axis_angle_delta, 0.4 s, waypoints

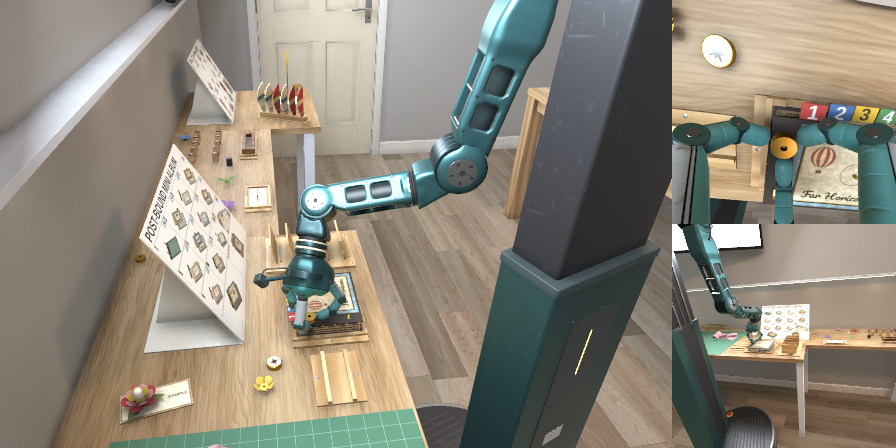R 189 321 27, 0 0 -100, 73 -68 0, 31, tips 0 -24 136, 20 12 136, -21 12 137. Base. Camera -493 643 709, 75 -42 -52, -48 -88 1

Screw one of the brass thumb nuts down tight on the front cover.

position: 0.1 0.1 0.0; rotation: -0.01 0.00 1.00 49.2; gripper: 3.2; index: 0.1 0.0 0.0; middle: -0.1 0.0 0.0
base: 0.0 0.0 0.0
